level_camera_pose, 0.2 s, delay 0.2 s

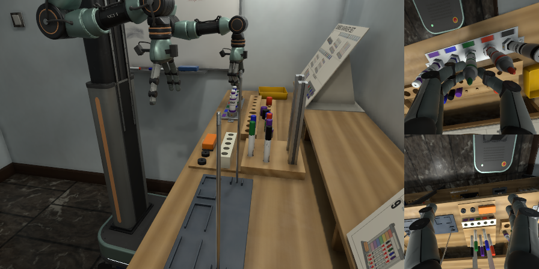R -113 203 761, 0 100 0, 31 0 95, 126, tips 0 -75 146, 12 74 147, -12 74 147. L 148 273 1181, 0 100 0, 53 0 85, 19, tips 0 18 145, 12 -18 146, -12 -18 147. Base. Camera 1201, -1 41 91, 100 2 0
R472551440500600500531500595126t500500500i500500500m500500500 L537568545500600500553500585019t500500500i500500500m500500500 B500500500

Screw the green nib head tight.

L537568545500600500599500510004t500492497i500505498m500508498
